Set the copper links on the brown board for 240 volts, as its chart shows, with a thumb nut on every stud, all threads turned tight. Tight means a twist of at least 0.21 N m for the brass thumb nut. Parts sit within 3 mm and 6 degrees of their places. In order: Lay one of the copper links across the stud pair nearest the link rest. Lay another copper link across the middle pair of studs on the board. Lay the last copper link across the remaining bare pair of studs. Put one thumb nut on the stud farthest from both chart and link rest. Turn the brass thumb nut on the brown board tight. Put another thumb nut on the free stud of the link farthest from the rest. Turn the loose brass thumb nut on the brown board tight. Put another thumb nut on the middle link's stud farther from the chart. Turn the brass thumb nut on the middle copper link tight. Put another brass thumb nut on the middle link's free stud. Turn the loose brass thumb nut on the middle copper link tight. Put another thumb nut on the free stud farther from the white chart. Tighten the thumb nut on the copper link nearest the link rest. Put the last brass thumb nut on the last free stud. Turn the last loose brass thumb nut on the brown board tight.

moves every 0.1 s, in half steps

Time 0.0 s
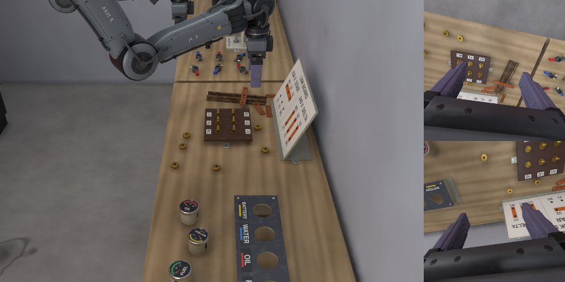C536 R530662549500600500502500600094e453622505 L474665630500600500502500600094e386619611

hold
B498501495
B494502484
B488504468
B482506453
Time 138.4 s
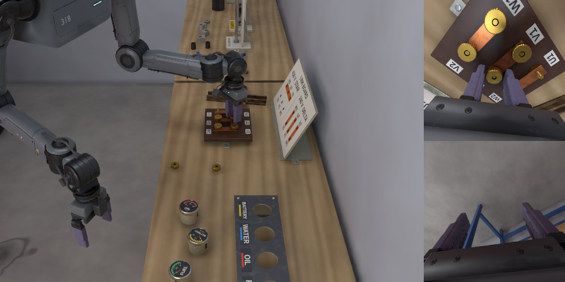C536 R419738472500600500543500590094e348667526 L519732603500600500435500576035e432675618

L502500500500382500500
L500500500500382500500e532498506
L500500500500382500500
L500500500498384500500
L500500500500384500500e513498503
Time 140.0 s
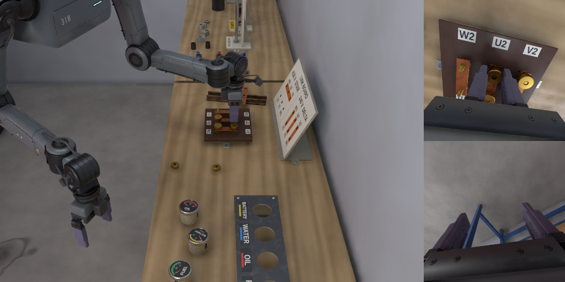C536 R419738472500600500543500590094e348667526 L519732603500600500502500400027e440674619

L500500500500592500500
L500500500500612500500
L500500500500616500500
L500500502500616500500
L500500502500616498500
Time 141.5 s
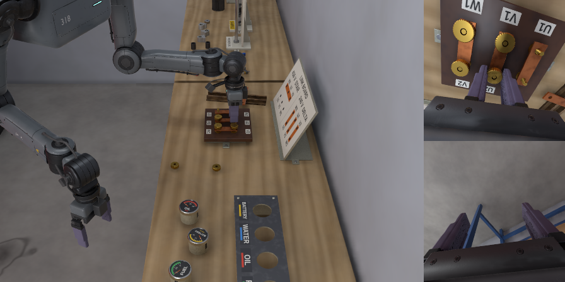C536 R418738472500600500543500590094e348667526 L519733603500600500505500600027e429675614

L502500502500614500500
L502500500500616498500
L502500500500616498500
L502500500500616500500
L502500500502616500500
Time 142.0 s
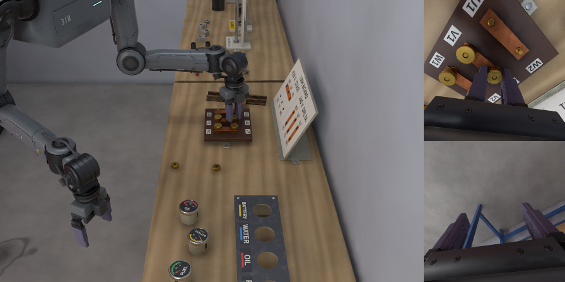C536 R419738472500600500543500590094e348667526 L519733603500600500586500551027e432675611

L500500500500616500500e527498490
L500500500500616500500
L500500500500616500500
L500500500500616500500e517500492
L500500500500616500500e507500496
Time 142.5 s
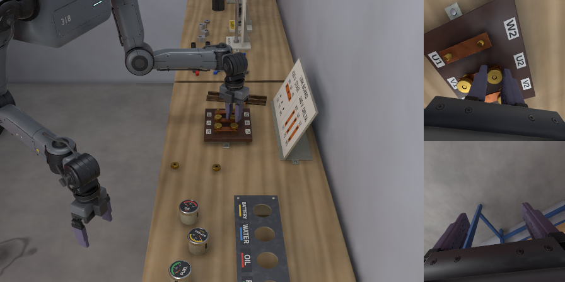C536 R419738472500600500543500590094e348667526 L519733603500600500578500437027e439674609

L500500500500616500500e502500500
L500500500500614500500e500500500
L500500500500600500500e498500500
L500500500500584500500
L500500500500564500500e500500500
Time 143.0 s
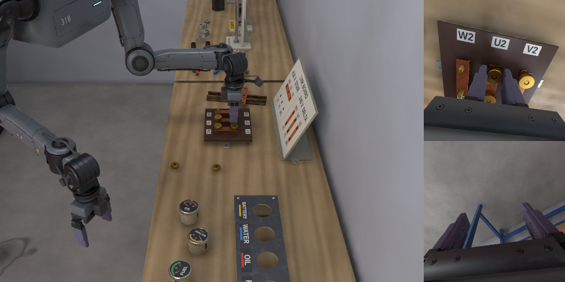C536 R418738472500600500543500590094e348667526 L519733603500600500492500400028e439674609

L500500502500544500500
L498500500500522500500
hold
L500500500500504500500
hold
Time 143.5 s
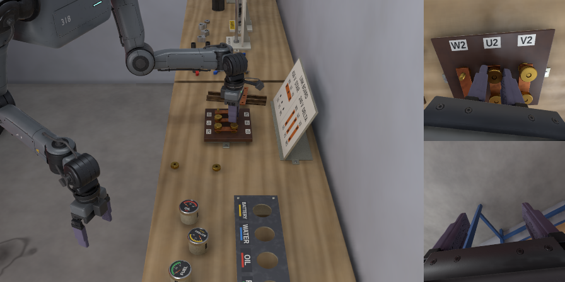C536 R419738472500600500543500590094e348667526 L519733603500600500473500404027e439674609

L500500502500502500510
L500500502500502500508
hold
hold
L500498500
L500494498
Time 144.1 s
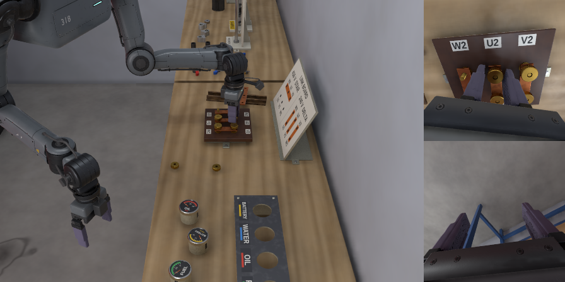C536 R419738472500600500543500590094e348667526 L519732603500600500472500404035e439674609

L500488498
L500478500
L498470500500496500500
L489468498500476500500
L475472499500452500500
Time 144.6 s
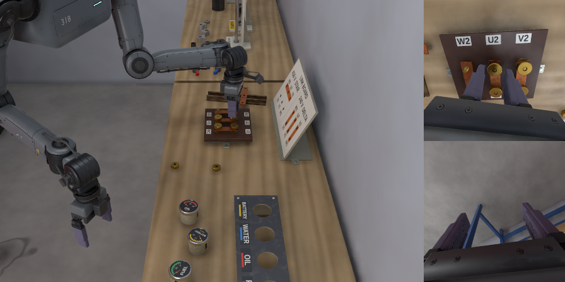C536 R419738472500600500543500590094e348667526 L518726603500600500479500402035e438673600

L455486501500430500500e440502496
L444500503500416500500e416506527
L449514502500410500500e420506547
L464524501500408500500
L480528500500408500500
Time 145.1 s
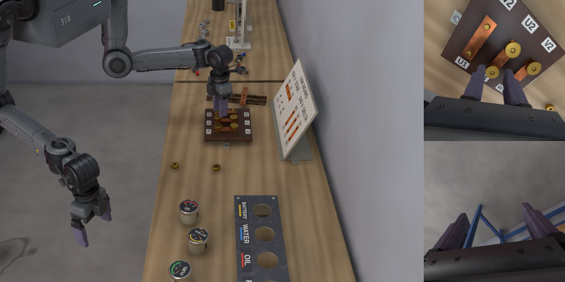C536 R418738472500600500543500590094e348667526 L506727603500600500554500416035e420674606

L492528500500412500500
L498524500500426500500
L500516500500442500500
L500508500500464500500
L502504500500484500465
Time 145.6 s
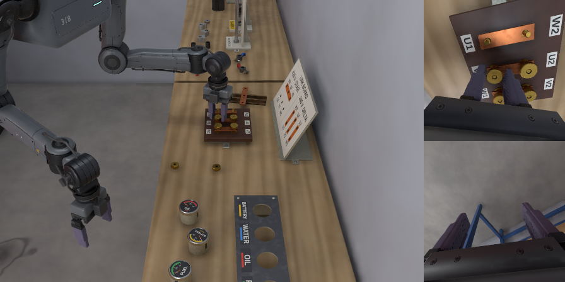C536 R419738472500600500543500590094e348667526 L505732604500600500593500463035e417674613

hold
hold
hold
L500500500500508500500
L500500500500546500500
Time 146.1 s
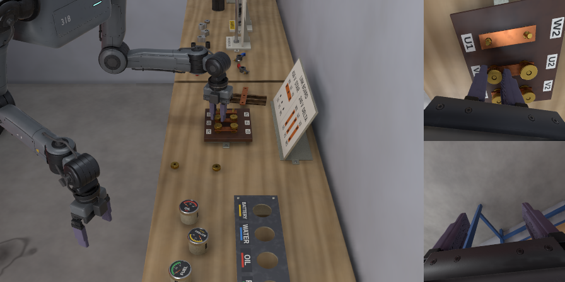C536 R419738472500600500543500590094e348667526 L505733604500600500593500463027e417674613

L500500500500588500500
L500500498500602500500
L500500498500596500500
L500500500500574500500
L500500500500550500500
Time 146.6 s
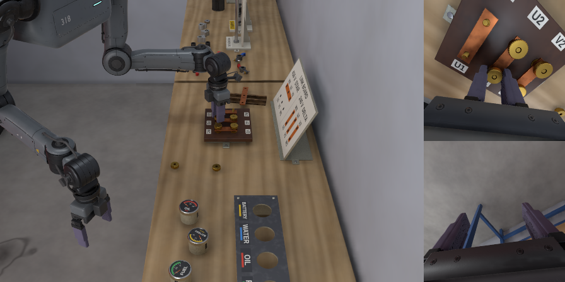C536 R419738472500600500543500590094e348667526 L505733603500600500538500407027e420674610

L500500500500526500500
hold
hold
L500500500500502500510
L500500500500502500508
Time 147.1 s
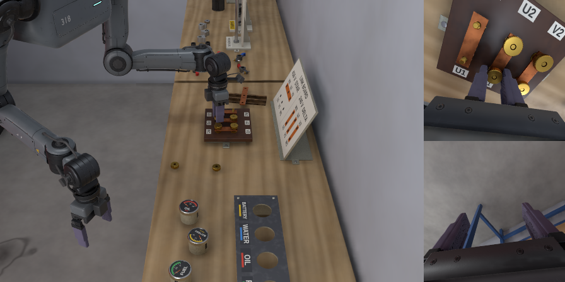C536 R419738472500600500543500590094e348667526 L505733603500600500528500404027e421674610

hold
hold
L500498500500498500500
L500490500500482500500
L500480500500462500500
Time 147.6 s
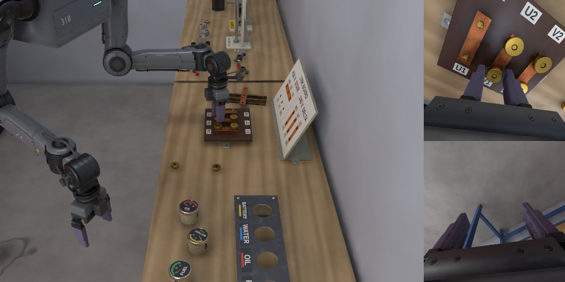C536 R419738472500600500543500590094e348667526 L505731603500600500536500407035e420674609

L499466494500446500500
L499460484500436500500
L499472453500432500500
L498488423500432500505
L497496405500432500500
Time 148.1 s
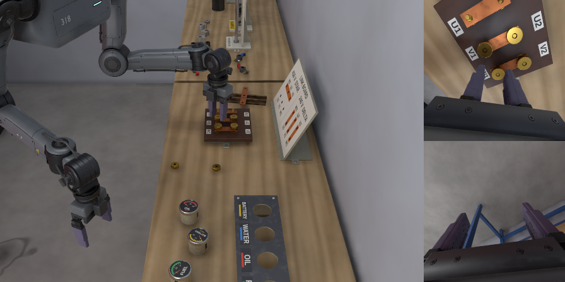C536 R419738472500600500543500590094e348667526 L504724591500600500583500445035e418674607

L497498395500432500500
L496500391498430500500
L496500391498430500500
L494506391498430500500
L497510395500430500500
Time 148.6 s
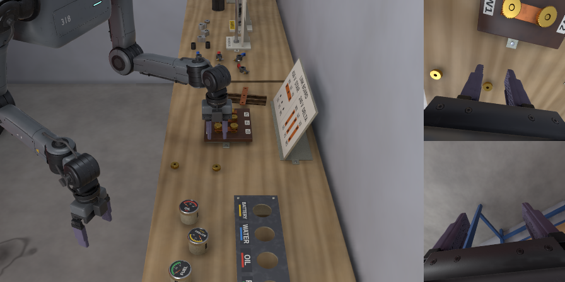C536 R419738472500600500543500590094e348667526 L503725561500600500600500508040e427675612

L497516405500432500500
L498524419498432500500
L498532441498430500500
L498534462500432500500
L500530482500444498500
